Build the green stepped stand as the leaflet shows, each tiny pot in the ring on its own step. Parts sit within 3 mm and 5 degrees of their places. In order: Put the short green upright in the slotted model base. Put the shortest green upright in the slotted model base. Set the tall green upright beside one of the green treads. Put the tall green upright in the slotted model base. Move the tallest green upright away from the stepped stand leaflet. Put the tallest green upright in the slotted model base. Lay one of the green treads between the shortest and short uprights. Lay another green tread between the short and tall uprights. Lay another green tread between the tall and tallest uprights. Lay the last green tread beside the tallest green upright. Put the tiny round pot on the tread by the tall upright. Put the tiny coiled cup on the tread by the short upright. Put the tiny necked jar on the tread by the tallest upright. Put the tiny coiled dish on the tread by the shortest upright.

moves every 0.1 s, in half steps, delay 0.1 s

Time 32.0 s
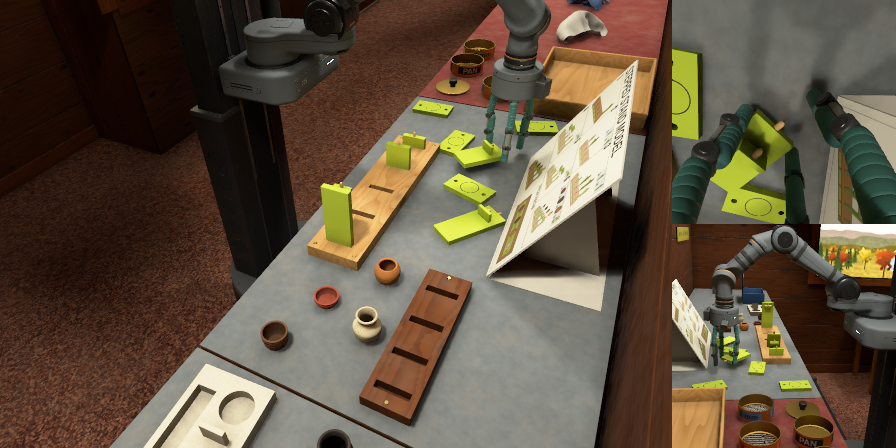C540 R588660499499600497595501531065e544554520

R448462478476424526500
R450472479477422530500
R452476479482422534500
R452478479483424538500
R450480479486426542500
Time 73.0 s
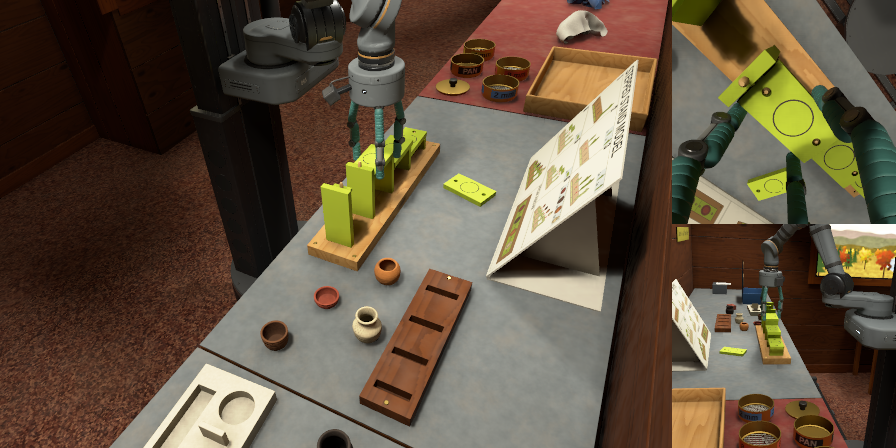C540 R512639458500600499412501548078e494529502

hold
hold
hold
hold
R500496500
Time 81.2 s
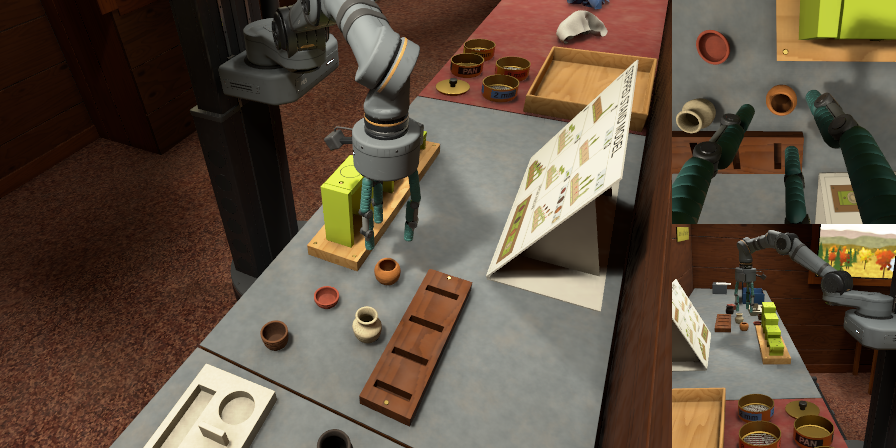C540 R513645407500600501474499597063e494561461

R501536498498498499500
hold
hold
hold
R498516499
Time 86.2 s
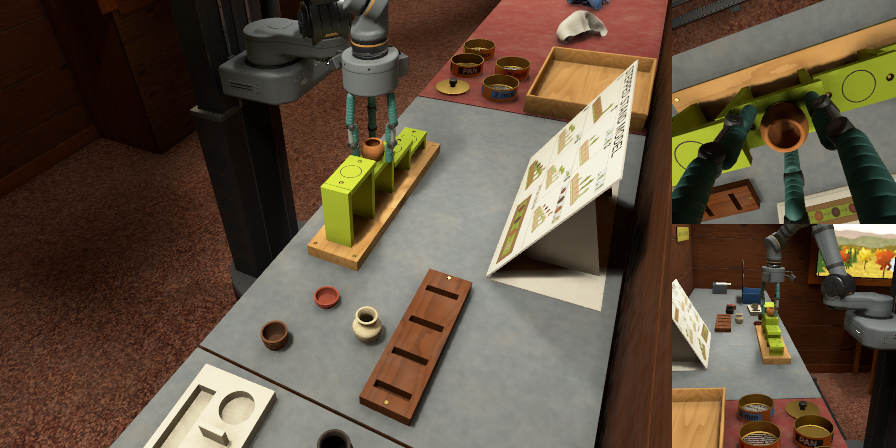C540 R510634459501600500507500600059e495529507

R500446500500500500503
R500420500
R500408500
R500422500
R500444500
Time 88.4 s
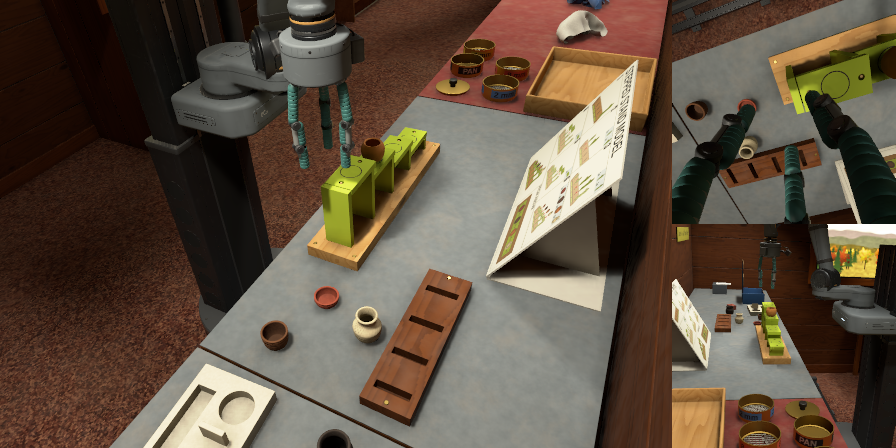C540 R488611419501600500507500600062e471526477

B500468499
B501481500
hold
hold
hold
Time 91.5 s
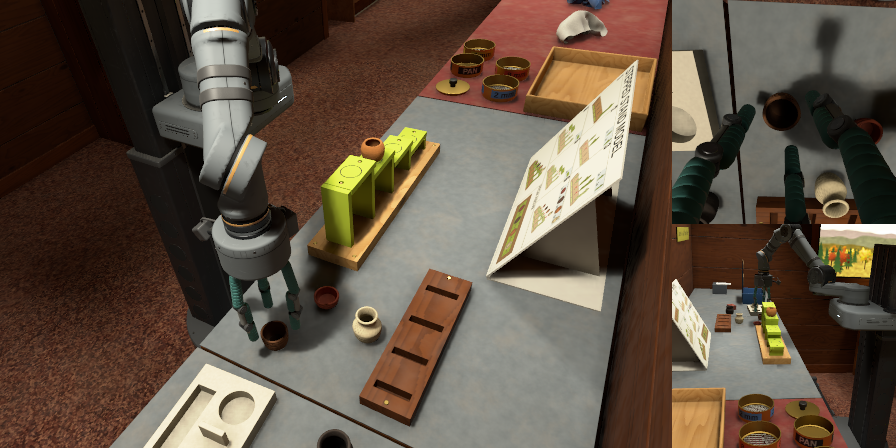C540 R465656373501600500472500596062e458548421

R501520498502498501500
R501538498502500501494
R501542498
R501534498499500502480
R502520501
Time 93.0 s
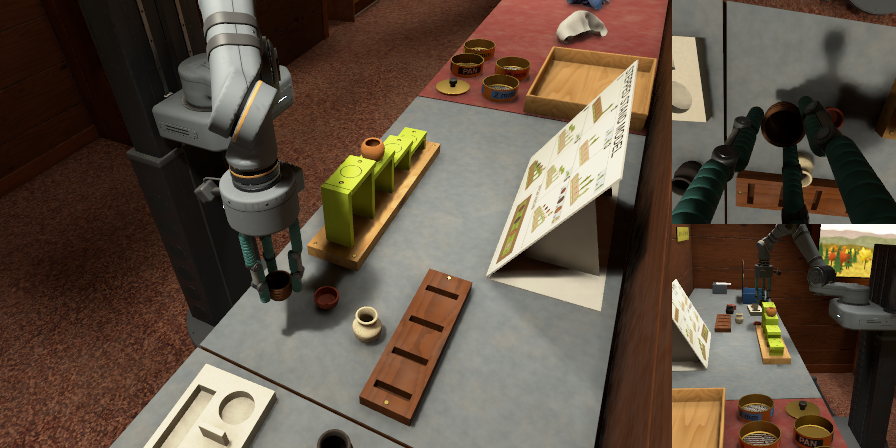C540 R470639381500600500461500592043e460539430

R548436593502472501500
R554446601502472501500
R553454603502472501500
R553464603502472501500
R556470606502472501500
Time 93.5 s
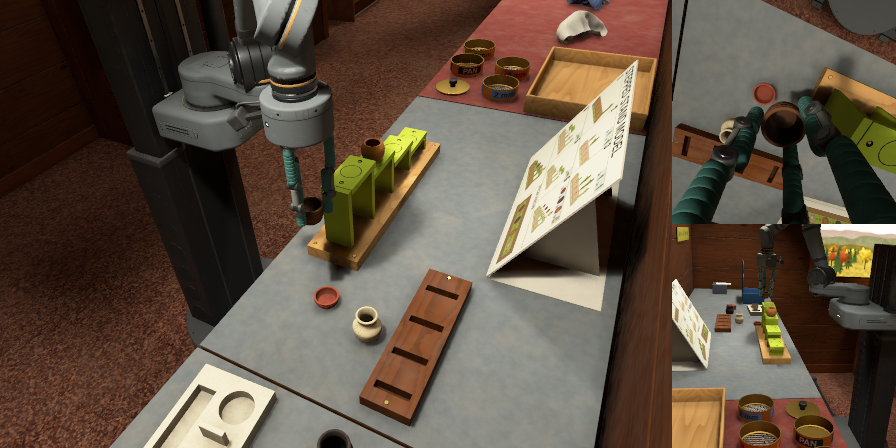C540 R483624407500600499438501579043e464527456

R558472609502472501500
R558474607502472501500
R556476606504472501500
R556476606504472499500
R556480608503472499500
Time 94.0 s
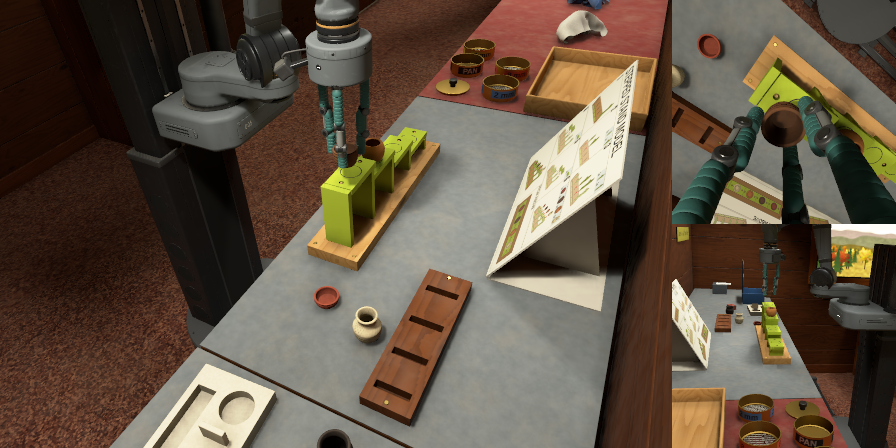C540 R498616436500600499420500560043e465523480

R558484609500472500500
R558494609502472501500e508500556
R558504607502472501500
R555524604502474501500
R550546595503474499500
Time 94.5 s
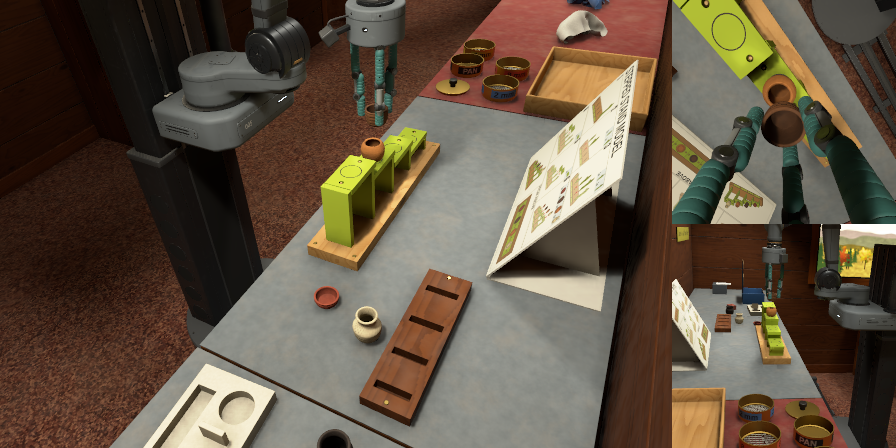C540 R513615465499600499407500537043e466523496

R540572575501480498500
R529588550501486498500
R514580526
R504560508
R500532500501500498500
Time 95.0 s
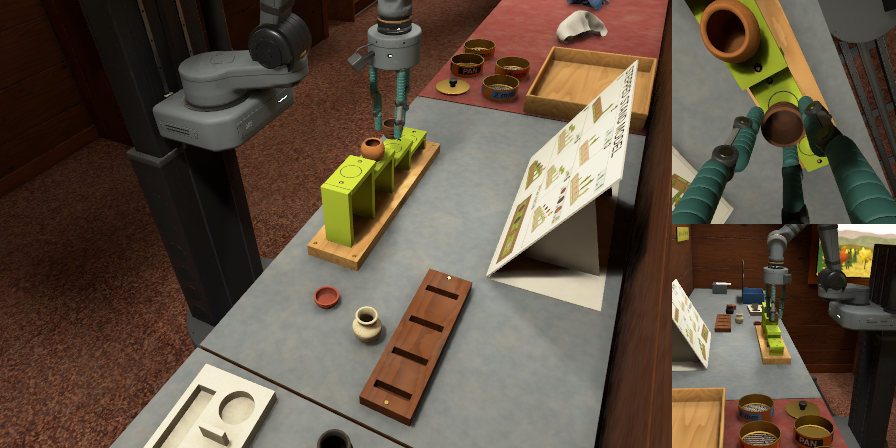C540 R521634481499600499403499524043e477524499

hold
hold
hold
hold
hold
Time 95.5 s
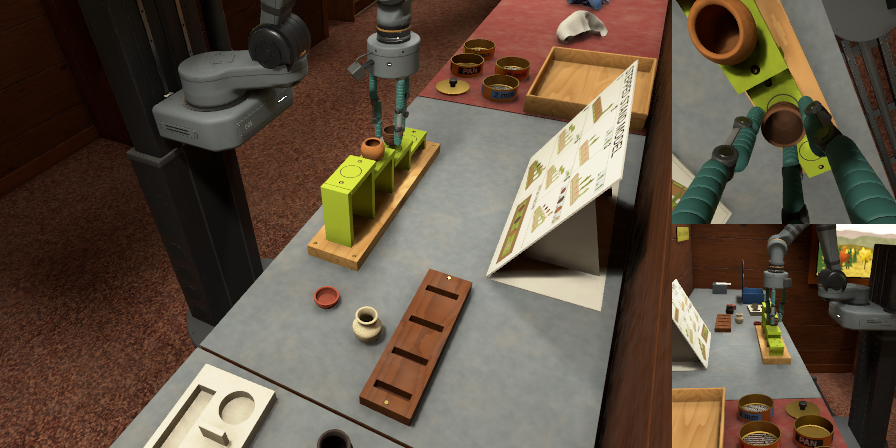C540 R521636481500600499403500524043e479525498

R498508499
R498516499
R499518497
R500514500
R500508500
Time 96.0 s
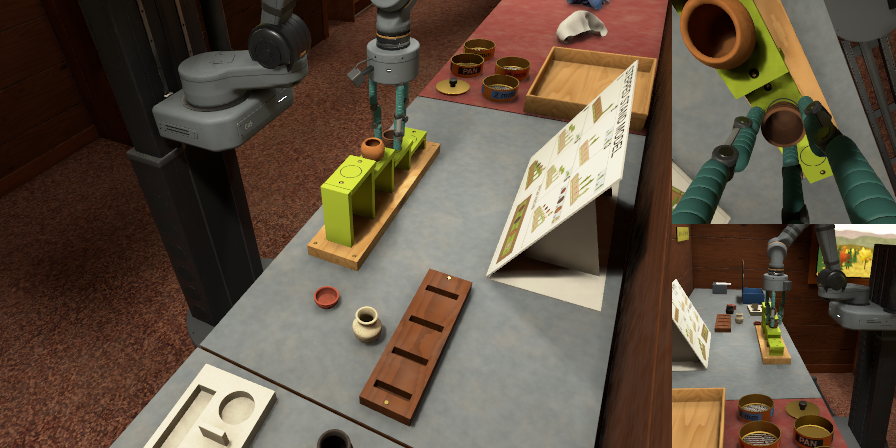C540 R521640480500600499403500524043e481525497

hold
hold
R500500500500500500513
hold
hold
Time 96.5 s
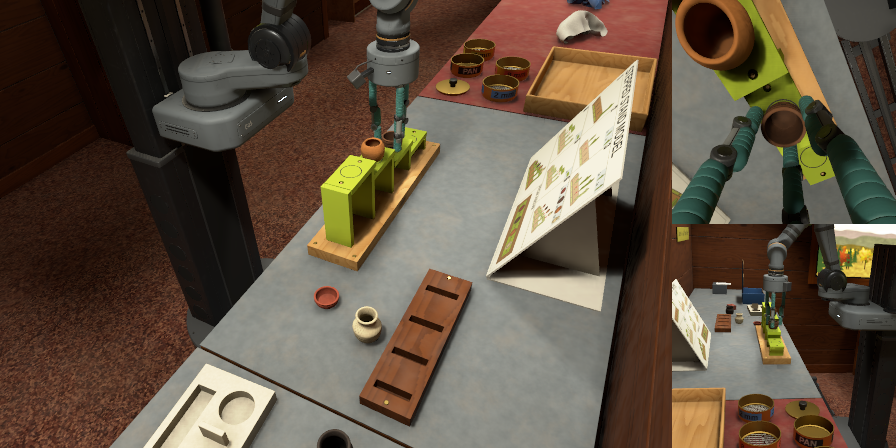C540 R521640480500600500403500524048e482525497

hold
R500486500
R501458498
R496432482500502500500
R492418457500506500500
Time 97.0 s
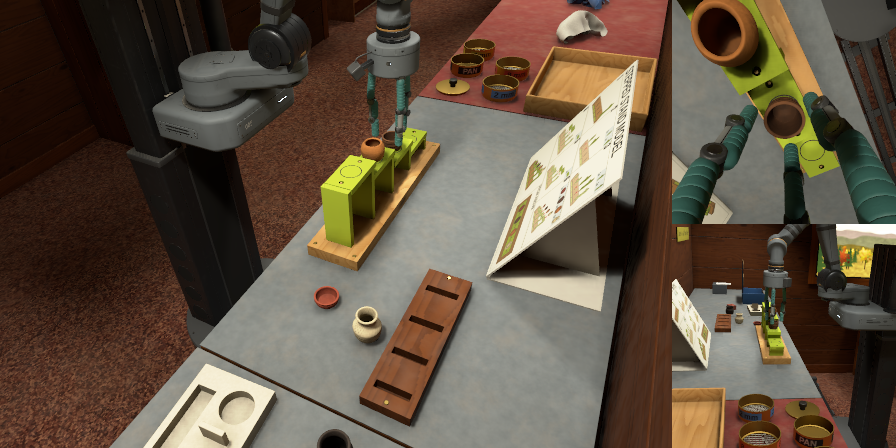C540 R521634480500600499403500524057e479525498

R487428426500510500503
R482456399502514501503
R479482383502516501500e511504444
R478500378501516503500
R478510378499518502500
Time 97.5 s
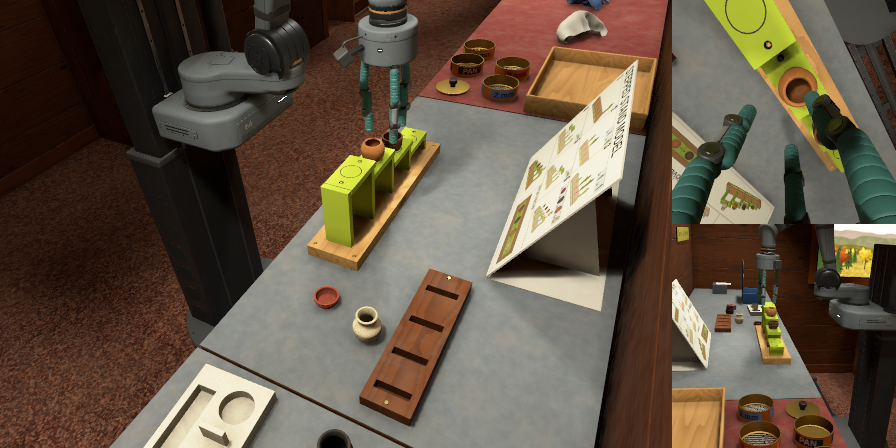C540 R517621456500600500406500535060e472524490

R478516378498518499500
R478516378498516499500
R478514378498516499503
R478516378498518499500
R478516380498518499500
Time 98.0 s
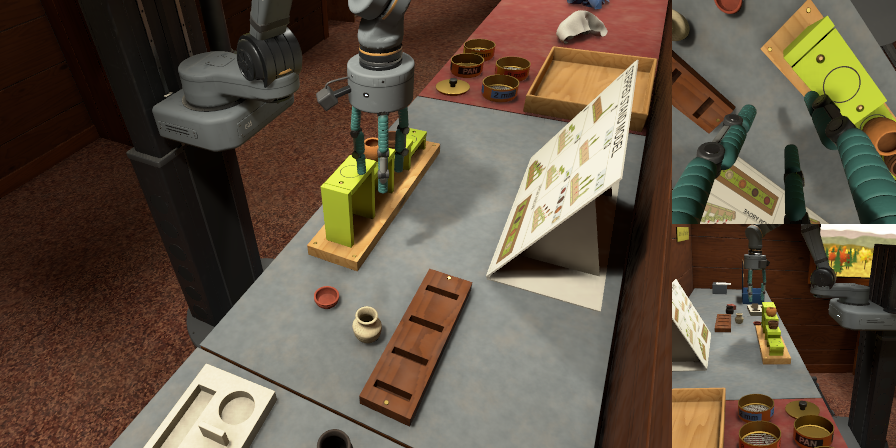C540 R511625423500600501413499550061e477528467

R480516381498518499500
R480518381499516497500
R481526383499516497500
R480538385498518499500
R485554397498516499500
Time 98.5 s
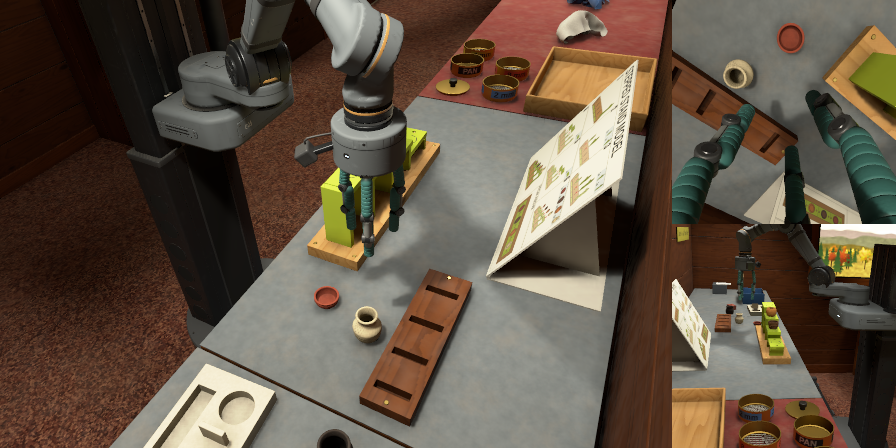C540 R506631391500600502422499563063e478538441

R487574415498512499500
R492578442
R499566472496504499500
R504544493
R504518501
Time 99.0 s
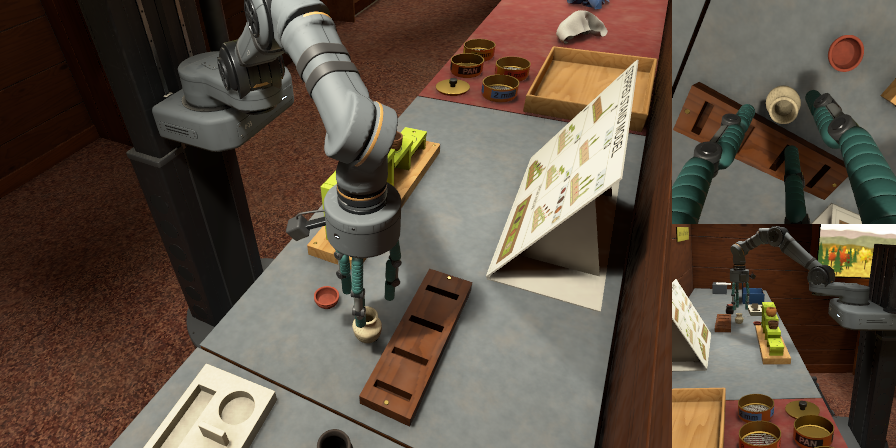C540 R503649374500600502428499569063e478554423

hold
hold
R500500500
R500510500
R500528500
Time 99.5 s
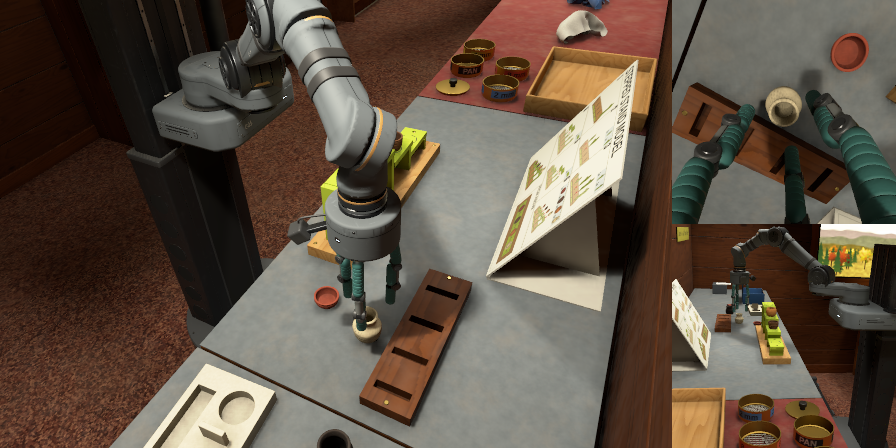C540 R503650374500600500428500569063e479554423

R499544502
R500550500
R500546500499498497496
R498540499
R498526499500500500482
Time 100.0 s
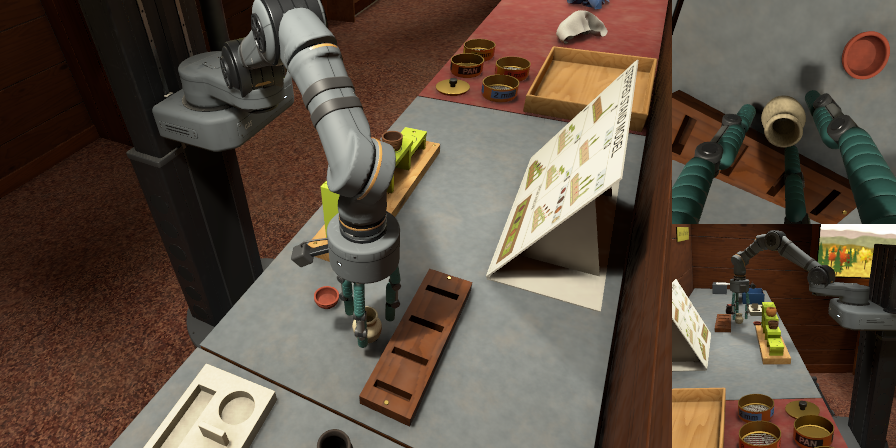C540 R503662375501600500427500569059e480559421

R500512500
hold
hold
R500484500
R499456502e498480518
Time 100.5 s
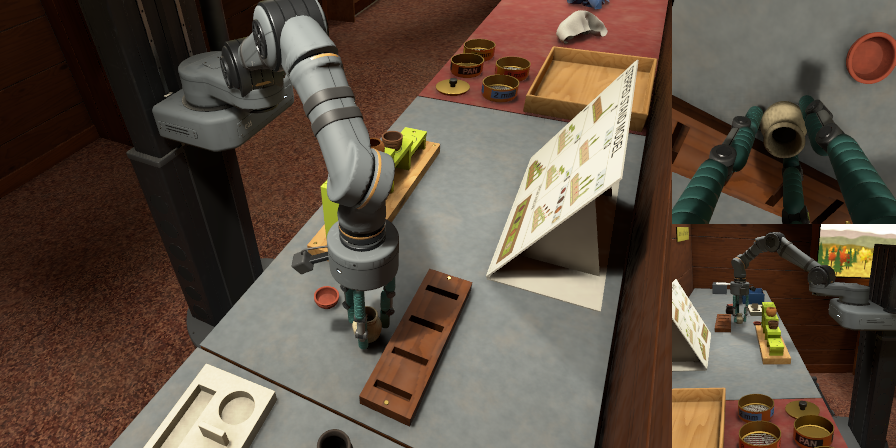C540 R503664375501600501428500569046e480560420

R499422508500496500497
R500396523500490500500
R497390539500486500500
R496394560500486500500
R496406579501484503500
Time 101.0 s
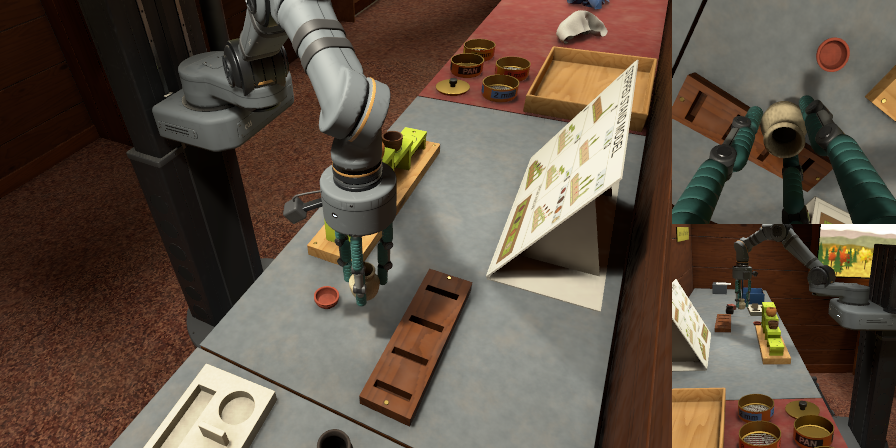C540 R502640380501600500423501563046e478548429

R496420596501484503500
R494436608502484501500
R491450618502484501500
R492460622503484503500
R494464623503482503500
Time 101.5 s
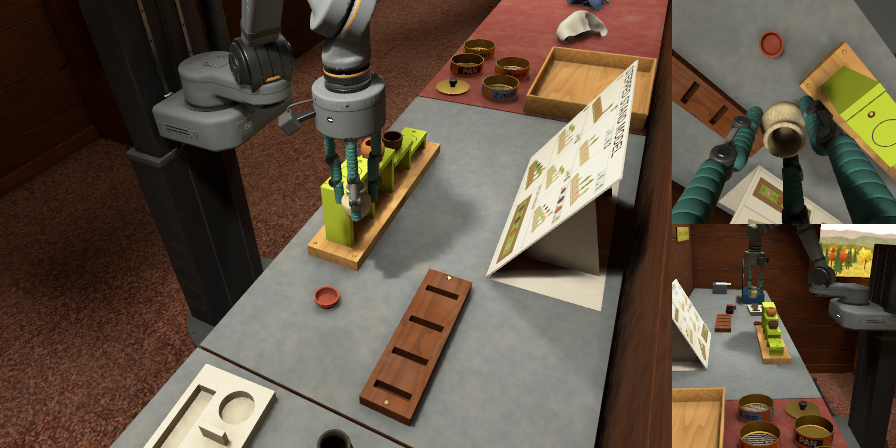C540 R500622408502600499414502551046e472530454

R494472621503484503500
R493482618503486503500
R492504597504490501500
R495528558
R499534523
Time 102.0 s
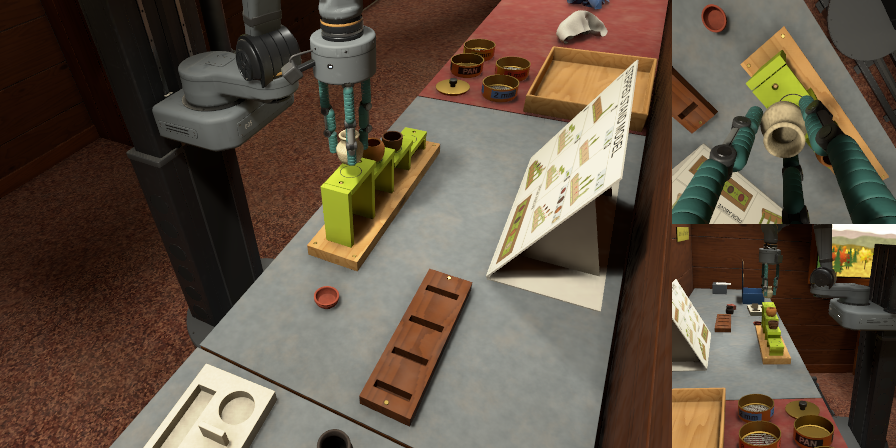C540 R499618437501600499409501541046e465523480

R500520506
hold
R499498502500500500500
hold
R500504500
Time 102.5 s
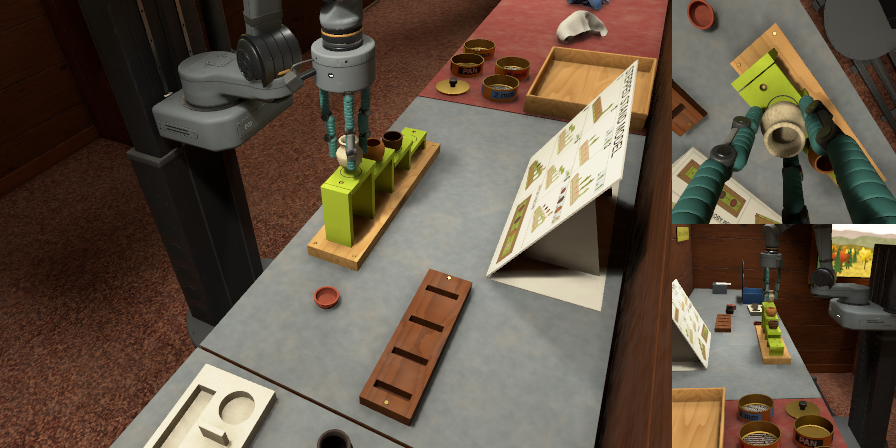C540 R498621438500600500409500541046e465523481

R500512500
R499516502
R499516502
R499512502
hold
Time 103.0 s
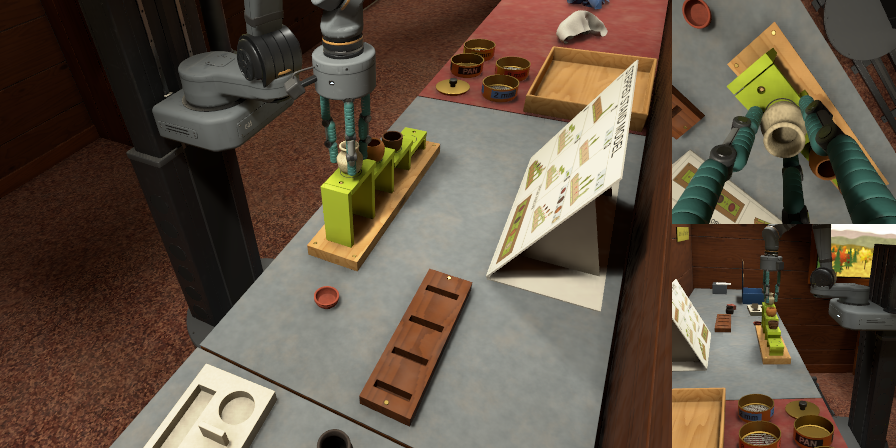C540 R498625439500600500409500541046e466523480

hold
R500502500500500500513
hold
hold
hold
hold
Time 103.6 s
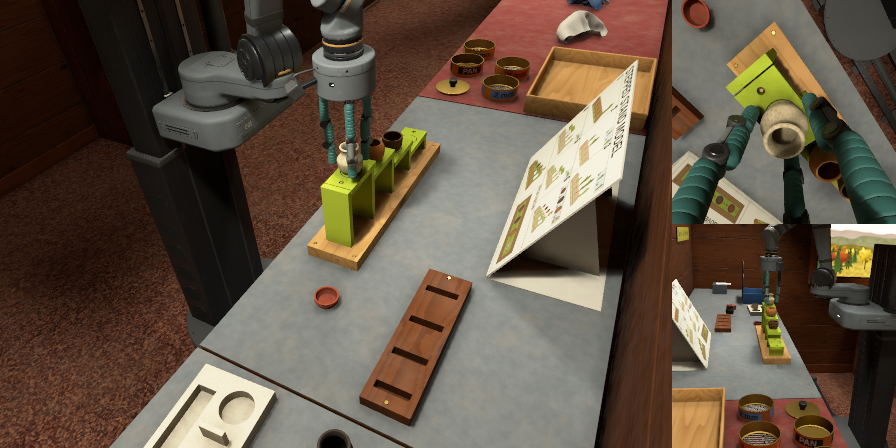C540 R498625439500600500409500541058e467523480

hold
R500496500
R500474500e497500514
R501448498
R498422493
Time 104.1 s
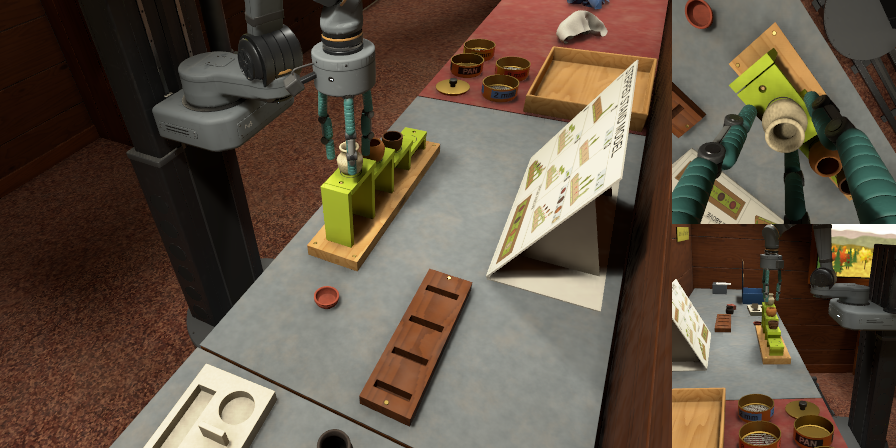C540 R498621438500600500409500541059e466523481

R495410479
R485440446502502501500
R474482415502504501500
R471522401502504501500
R472546404
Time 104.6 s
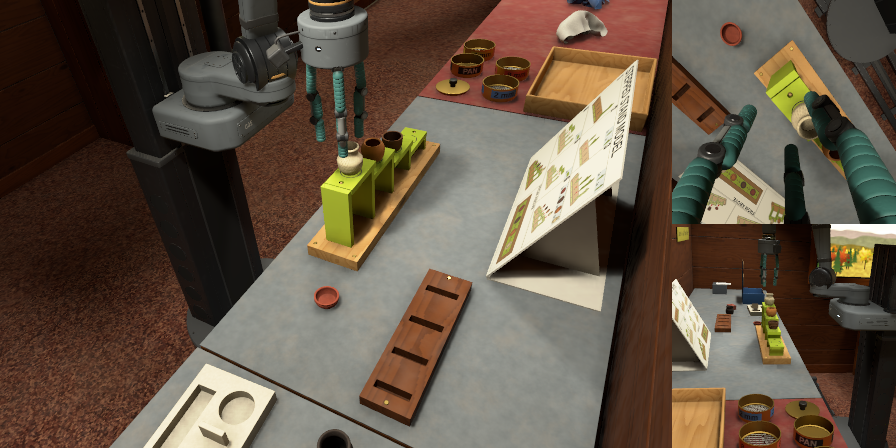C540 R495608425500600501409500542059e464523476

R474562411498504499500
R476572416498504499500
R477582425498504499500
R480590434498504499503
R484598448498504499500
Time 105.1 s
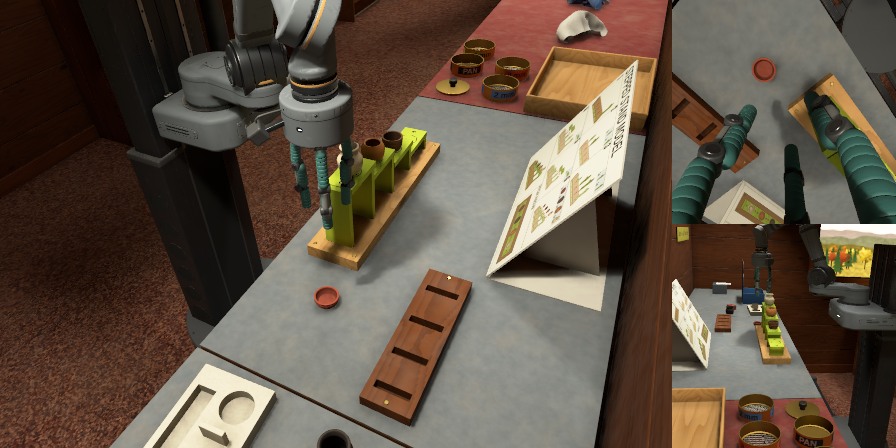C540 R488627402500600502411499545059e466529453

R489602458496504499500
R493604472
R495598484498502499500
R499578491498502499500
R499556497
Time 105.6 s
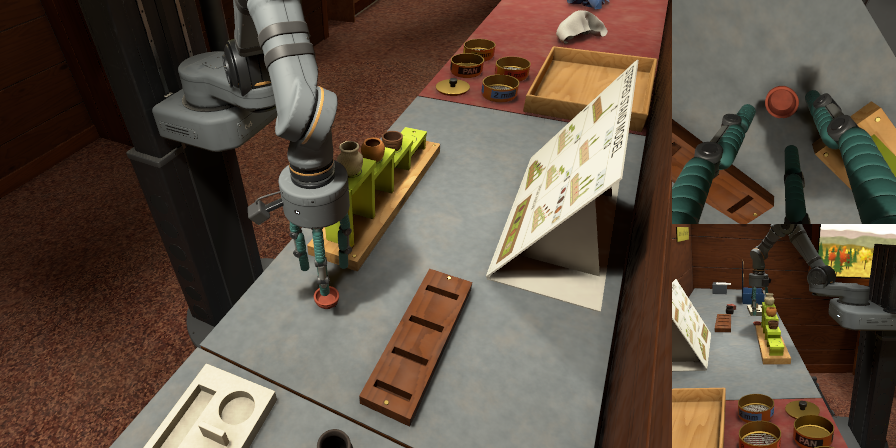C540 R486654394500600502412499547062e470539435

R499528502
hold
R502500501
hold
R500504500
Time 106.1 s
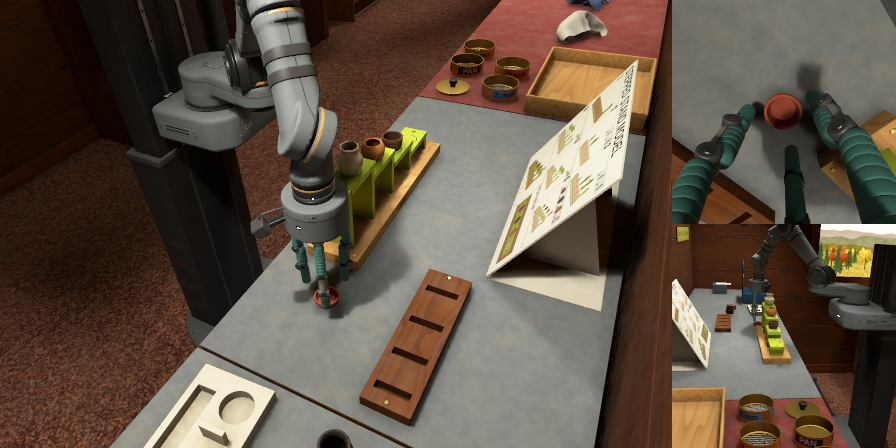C540 R486659394500600501412500548062e471543432

R500516500e508512501
R500530500498500499494e509518493
R502532501
R498528499499500502480
R498516499
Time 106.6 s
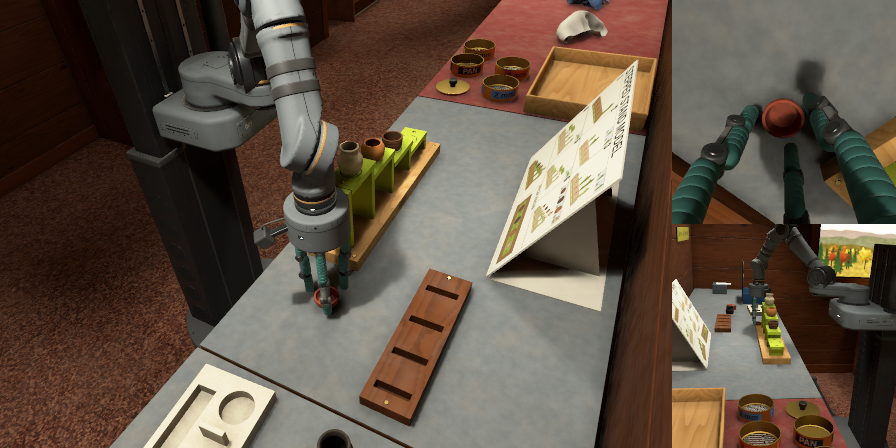C540 R486665394500600500412500548055e473546430

hold
hold
hold
hold
R502496501
R506472502
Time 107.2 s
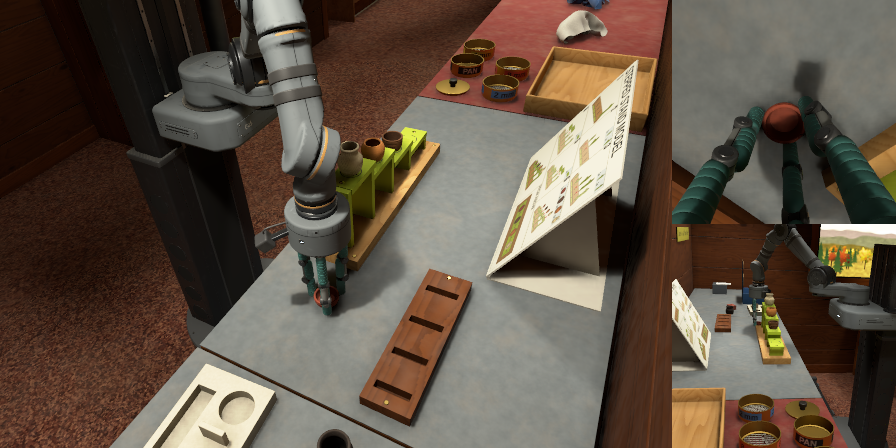C540 R486666394500600500412500548043e473547429

R516448510500498500500
R545440530500492500500
R576446549500486500500
R595458562500478500500
R602468567502472501500
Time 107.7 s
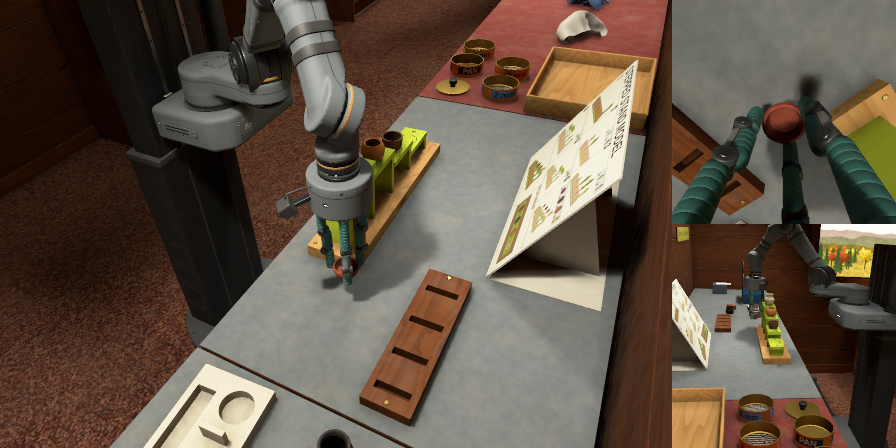C540 R498653401500600499409501541043e477540439

R600472566502470501500
R597472567501470498500
R590472577501470498500
R582472587501470498500
R568472597500470500500
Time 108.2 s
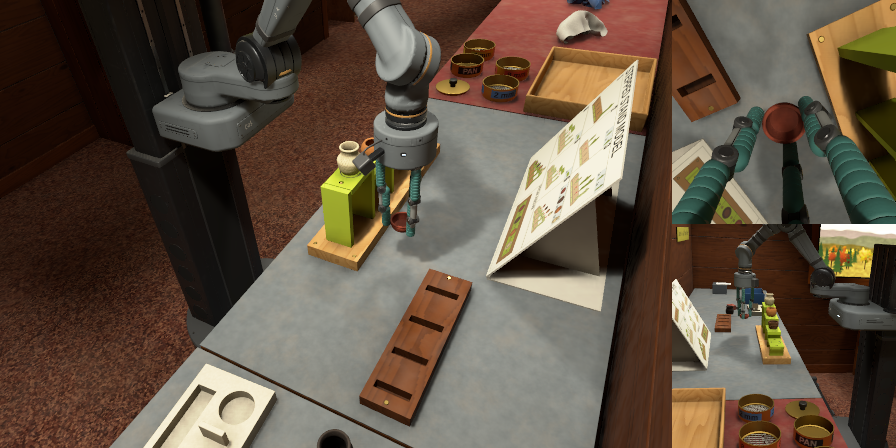C540 R523645422500600499401500513043e489537455

R554472607502470501500
R539470613503470499500
R527472617503470499500e497478582
R514474619500470500500
R504476622500470500500
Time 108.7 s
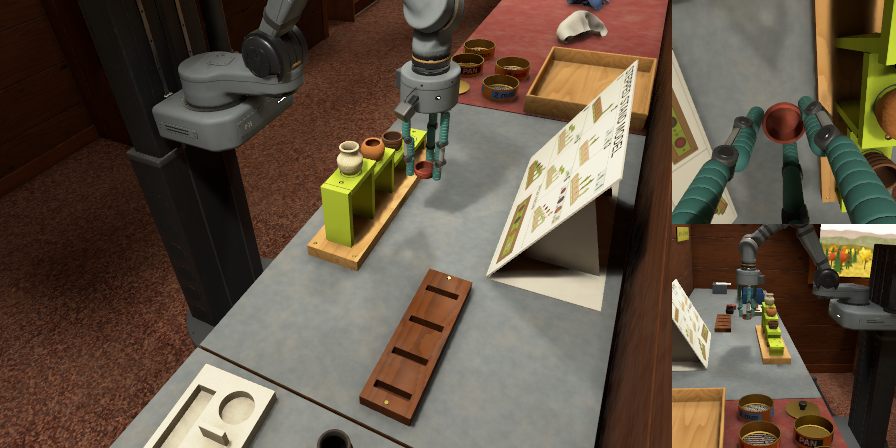C540 R535637452501600500401501485043e492532475

R497476620502470501500
R492478620502470501500
R492488622502470501500
R492504622501472503500
R493532607501476503500
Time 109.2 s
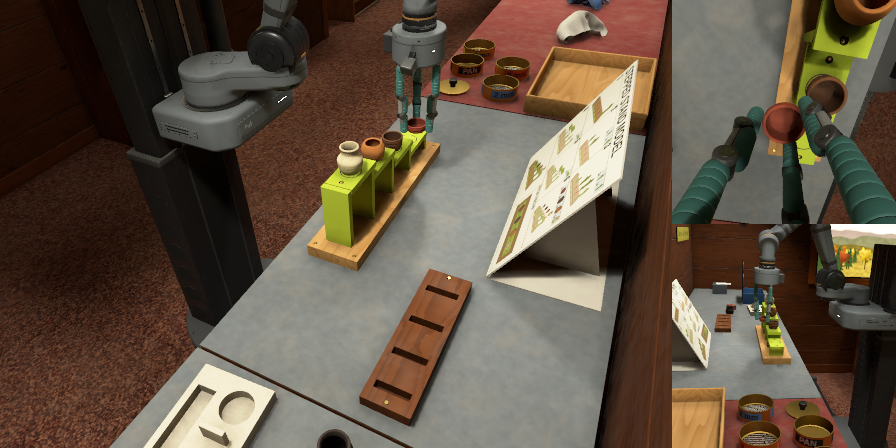C540 R534632485501600500409501458043e485526495

R493556587502482501500
R495562551503492499500
R497554520
R499532504
hold
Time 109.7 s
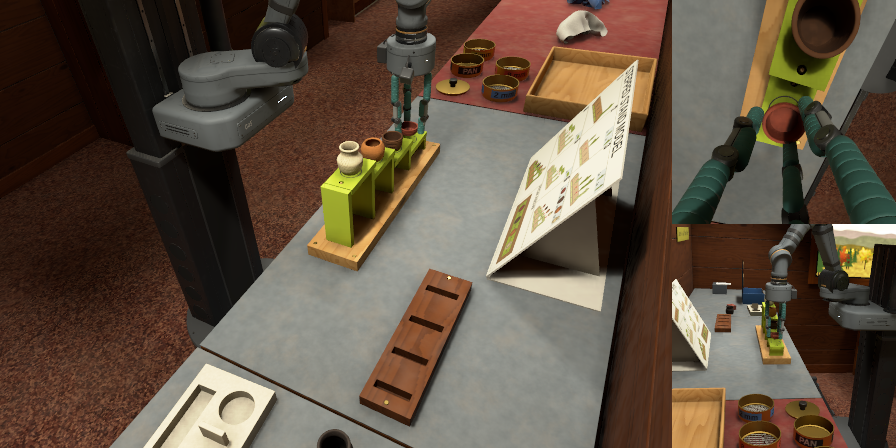C540 R532646501500600500414500448043e491528504

hold
hold
R502506501
R502514501
R502516501
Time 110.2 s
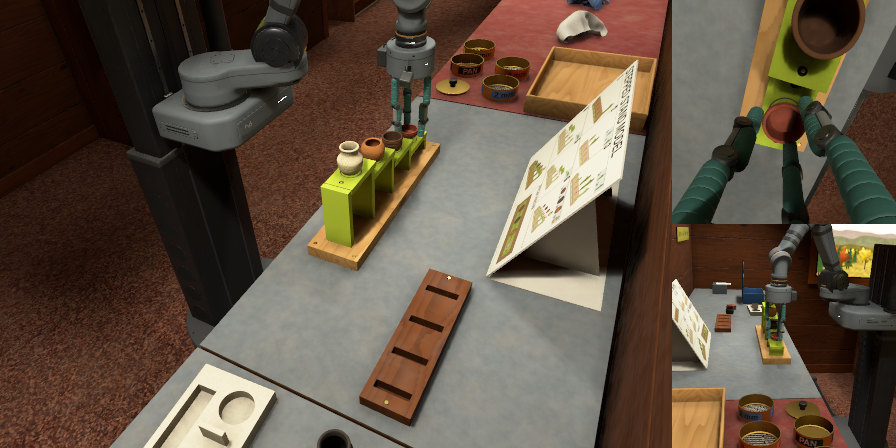C540 R532647501501600500414501448043e492529504

R500514500
R500508500
hold
hold
R500500500500500500513
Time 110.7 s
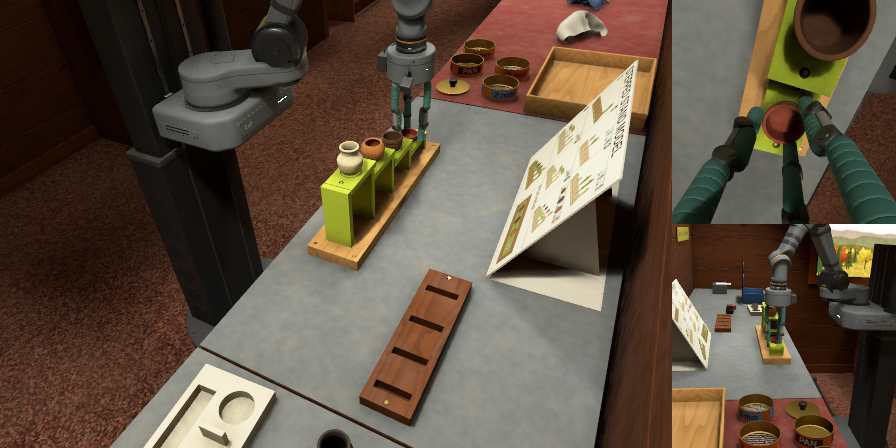C540 R532650501501600500414501449043e495530504

hold
hold
hold
R500496500
R501474498
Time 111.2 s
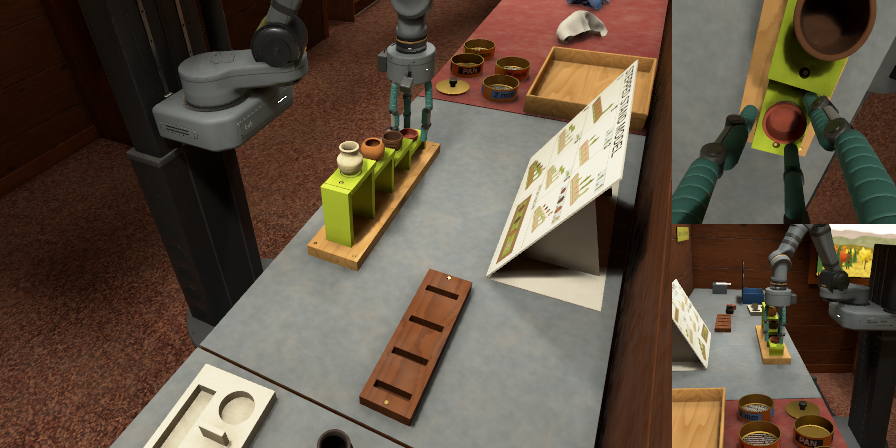C540 R532650501501600500414501449056e495530504

R501446498
R503416499
R505398498e442480508
R513390492
R521390488
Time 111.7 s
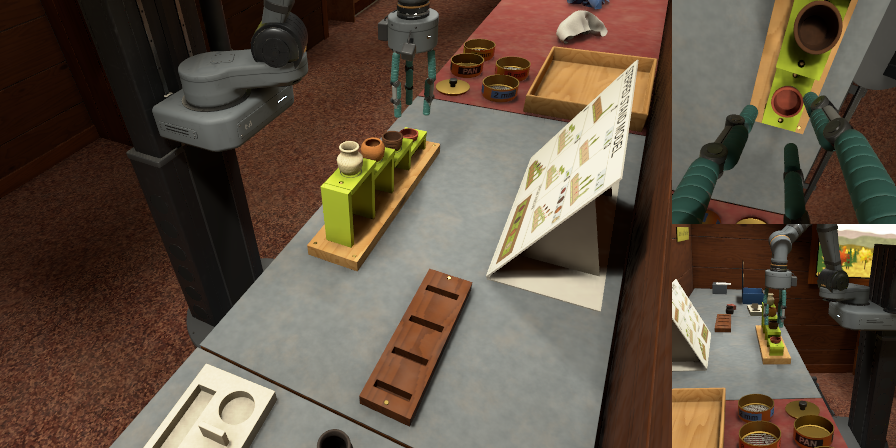C540 R533630501501600500414501449057e483525504

R534394480
R547400474
R559412470
R565430465
R555462468
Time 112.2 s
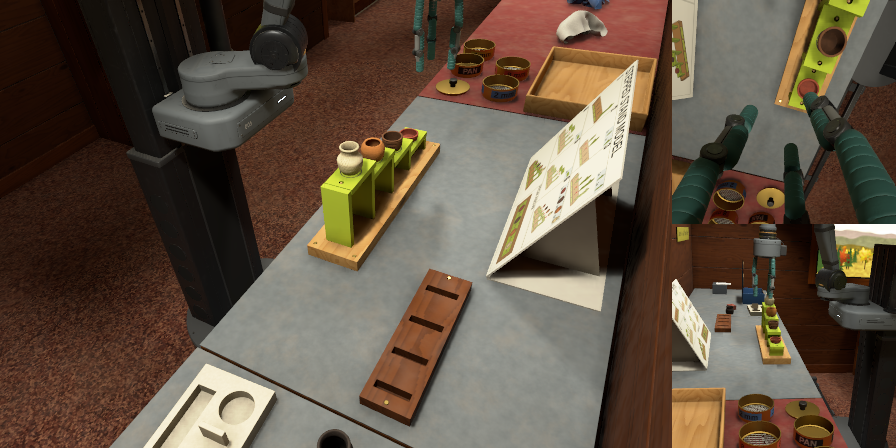C540 R545603494501600500414501448056e484526501

R539490478
R520500490501500498500
hold
hold
R501500498
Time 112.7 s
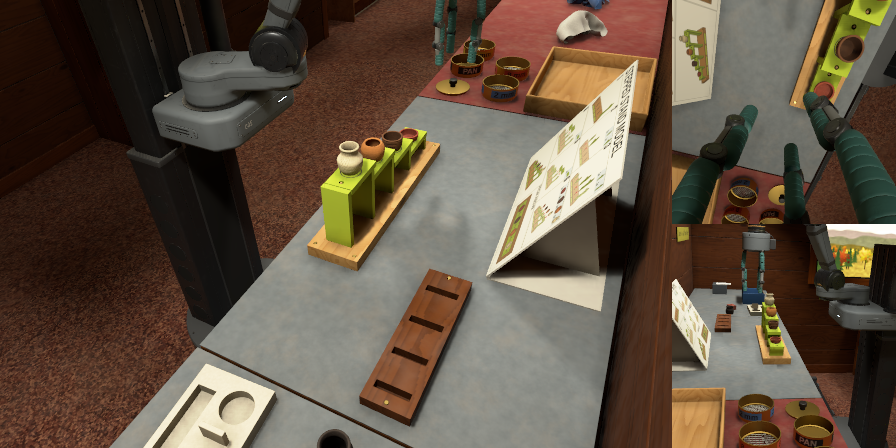C540 R552600491501600501414501448057e493529497

hold
hold
hold
hold
hold
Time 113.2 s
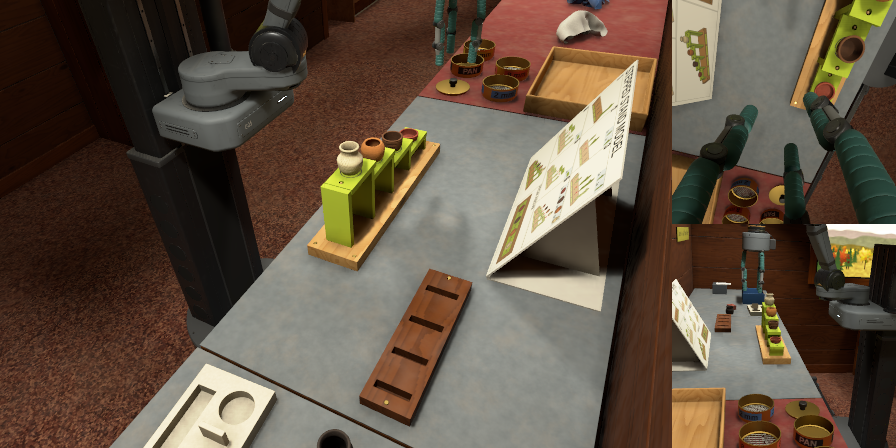C540 R552600490501600501414502448056e493529497

hold
hold
hold
hold
hold
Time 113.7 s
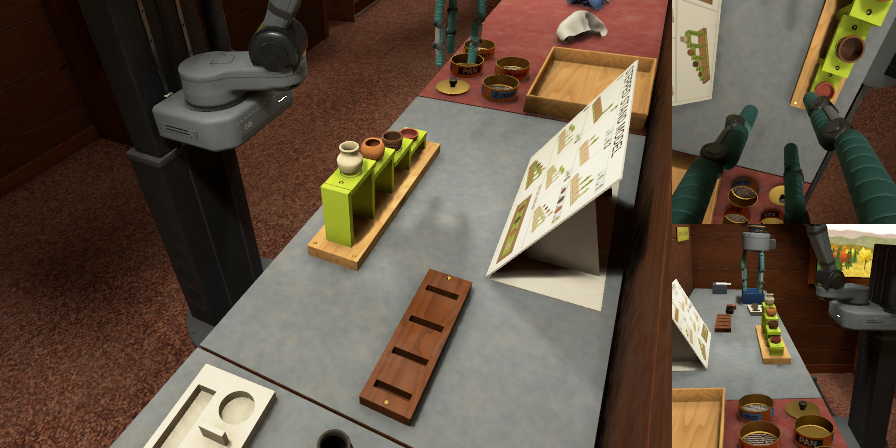C540 R552600491501600501414502448056e493529497

done
